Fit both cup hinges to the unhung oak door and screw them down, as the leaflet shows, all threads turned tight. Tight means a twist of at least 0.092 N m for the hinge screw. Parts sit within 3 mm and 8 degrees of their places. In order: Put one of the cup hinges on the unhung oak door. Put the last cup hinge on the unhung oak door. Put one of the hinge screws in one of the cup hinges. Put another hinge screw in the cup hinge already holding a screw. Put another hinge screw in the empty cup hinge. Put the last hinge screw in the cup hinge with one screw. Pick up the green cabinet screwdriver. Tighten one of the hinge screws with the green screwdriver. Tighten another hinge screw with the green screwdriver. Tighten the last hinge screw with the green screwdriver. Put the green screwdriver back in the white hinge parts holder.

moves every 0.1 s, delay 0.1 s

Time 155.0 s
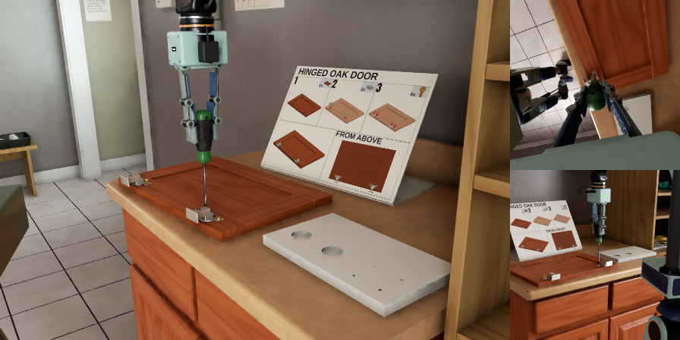C517 R472548474500600499585501552031e417442417

R500502499501519499500
R501502499500520500500
R500502500500518500500
R500502500500511500500
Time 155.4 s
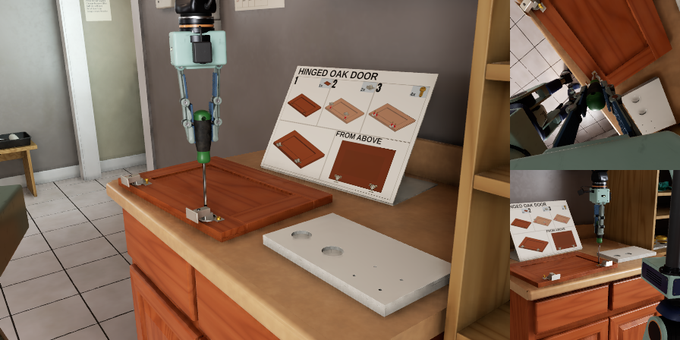C517 R473548474500600500597500526031e416442418

hold
R500502500500501500500
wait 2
R500497500
R500493500500496500500
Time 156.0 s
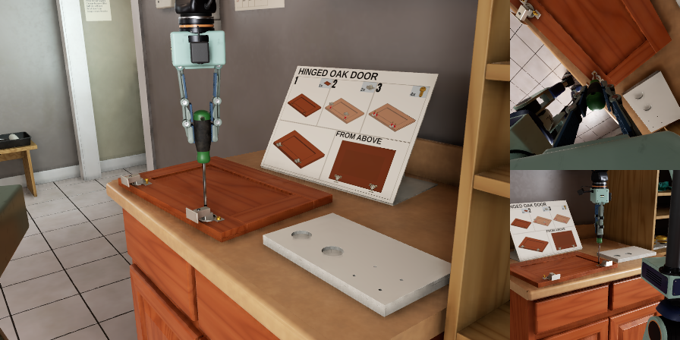C517 R472548474500600500598500519031e416442418

R500492500500476500500
R500496500500455501500
R500500500500445501500
R500501500500443501500
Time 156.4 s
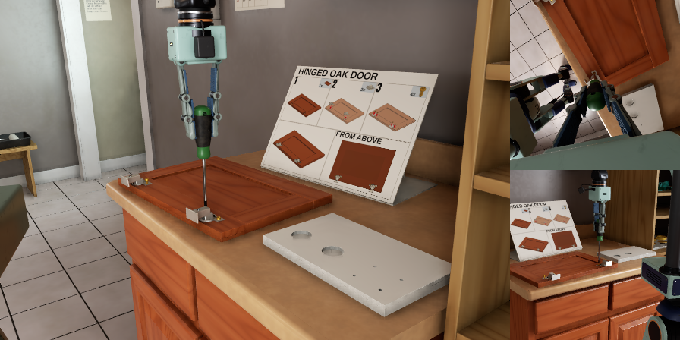C517 R472546474500600500586500551031e416441416

R500500500500442501500
R500499500500443502500
R499499500500444502500
R499500500500443501500
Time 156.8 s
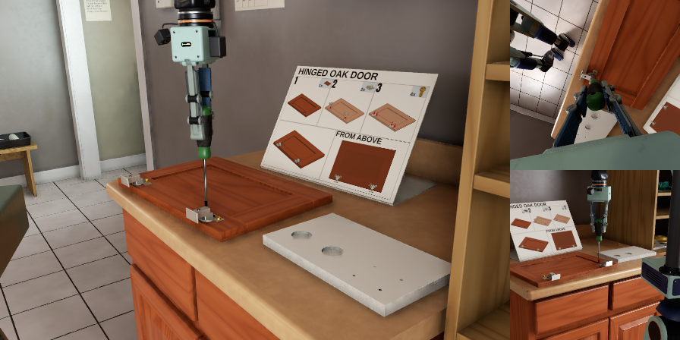C517 R472546474500600500517500598031e418441415

R499500499501442501500
R500500499500443501500
R500500500500444501500
R500500500500443501500
